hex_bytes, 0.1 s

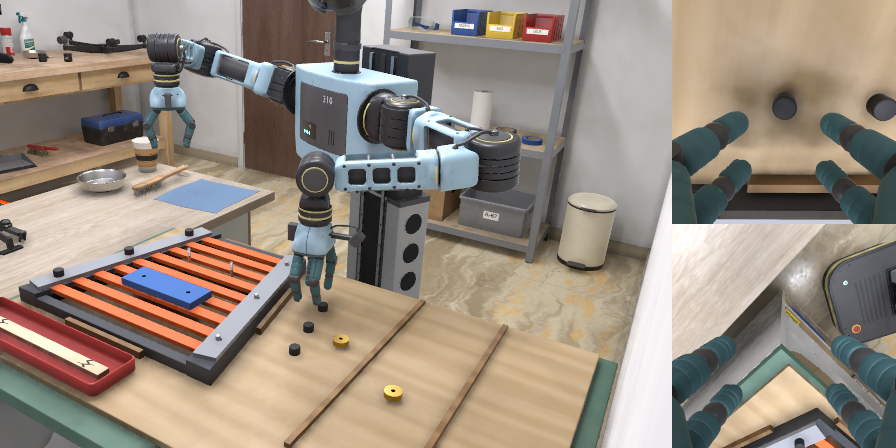R -390 389 1451, 0 100 0, 97 0 26, 60, tips 19 -38 131, 19 38 131, -19 37 131, -19 -38 131. L -21 535 990, 0 100 -1, -30 -1 -95, 45, tips 18 31 131, 19 -31 131, -19 -31 131, -19 30 131. Base. Camera 587, 2 38 93, 100 -4 0

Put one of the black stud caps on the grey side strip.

80080080080080080076E800800800800800800800800800800800800800801816800800800AFC800800800800800800800800800800800800800800800
